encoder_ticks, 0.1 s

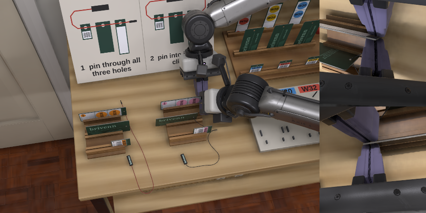R joints -1 1 -17 73 42 -70 85, 333 -37 31, -8 62 -78, 99 13 0, 1. L joints -11 0 -29 84 1 -46 118, 327 9 38, 38 -31 -87, -92 -9 -37, 2. Torso joints 668. Base. Camera 475 443 884, -3 -46 -89, -100 4 2
2033,2057,1856,2875,2522,1256,3012,1,1926,2047,1717,3005,2058,1529,3395,2,668,0,0,2048

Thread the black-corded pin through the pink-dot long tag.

2033,2058,1857,2876,2522,1254,3012,0,1926,2047,1717,3005,2058,1528,3395,16,668,0,0,2048
